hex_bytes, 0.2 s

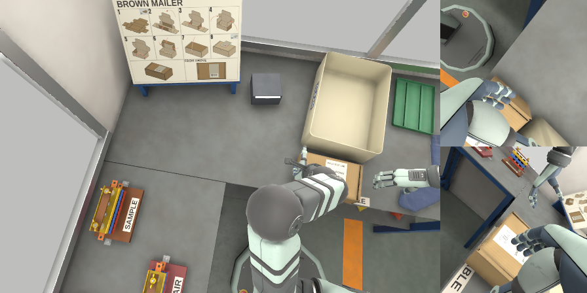R 534 835 149, -7 99 -13, -97 -3 25, 73, tips 12 -4 105, 18 83 106, 3 82 105, -11 83 102. L 257 824 243, 14 50 85, 9 -87 49, 76, tips 12 5 105, 18 -83 105, 3 -84 105, -11 -83 102. Base. Camera 1827, 0 94 33, 100 0 0

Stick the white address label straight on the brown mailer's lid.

7FC8047FD80080080003D8008008008008008008008008008008008008008008008008008000E3800800800800800800800800800800800800800800800
